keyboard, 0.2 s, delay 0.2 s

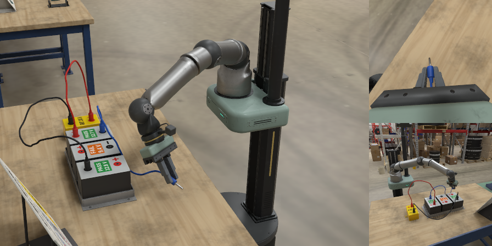R -36 894 1349, 40 87 -30, -58 -1 -82, 17. Base. Camera 1824, 0 46 89, 100 0 0

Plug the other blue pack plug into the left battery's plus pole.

> a21 r23 w19 i5 q6 j11 x16
